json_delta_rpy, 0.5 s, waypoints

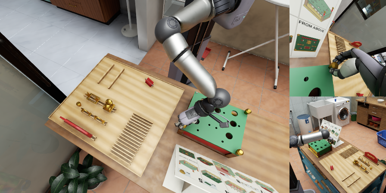R 378 -494 124, 0 1 -100, -24 -97 -1, 18, tips 13 22 104, 20 52 105, 5 53 105, -8 36 47. Base. Camera 466 -729 748, -43 23 -88, 51 86 -3

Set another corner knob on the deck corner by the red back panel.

{"arm": {"position": {"x": -0.5, "y": -0.2, "z": -4.9}, "rotation": {"roll": 0.0, "pitch": 0.0, "yaw": -4.0}, "grip": 0.03, "thumb": {"thumb_x": 1.9, "thumb_y": 15.1, "thumb_z": -4.0}, "index": {"index_x": -2.0, "index_y": -6.9, "index_z": -2.0}, "middle": {"middle_x": 0.0, "middle_y": -6.9, "middle_z": -1.9}, "ring": {"ring_x": 0.0, "ring_y": -0.4, "ring_z": 0.3}}, "base": {"forward": 0.0, "left": -0.1, "turn_left": 0.0}}
